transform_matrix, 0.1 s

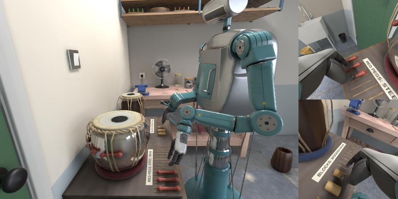R 364 -134 77, 37 13 -92, -3 -99 -15, 19, tips 15 23 124, 15 71 126, 7 43 74. L 372 308 89, 41 -13 -90, 1 -99 15, 11, tips 15 -29 124, 15 -65 125, 7 -44 75. Base. Camera 449 854 526, 1 -96 -27, -100 -1 -3
right matrix: 0.929 -0.035 0.369 0.364 -0.087 -0.988 0.127 -0.134 0.360 -0.150 -0.921 0.077; gripper: 0.019; thumb: 0.015 0.023 0.124; index: 0.015 0.071 0.126; middle: 0.007 0.043 0.074
left matrix: 0.913 0.014 0.408 0.372 0.073 -0.989 -0.127 0.308 0.402 0.146 -0.904 0.089; gripper: 0.011; thumb: 0.015 -0.029 0.124; index: 0.015 -0.065 0.125; middle: 0.007 -0.044 0.075
base: 0.000 0.000 0.000

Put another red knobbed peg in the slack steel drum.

right matrix: 0.938 -0.022 0.347 0.361 -0.062 -0.992 0.106 -0.130 0.342 -0.121 -0.932 0.073
left matrix: 0.936 -0.023 0.352 0.363 -0.002 -0.998 -0.059 0.307 0.353 0.054 -0.934 0.072
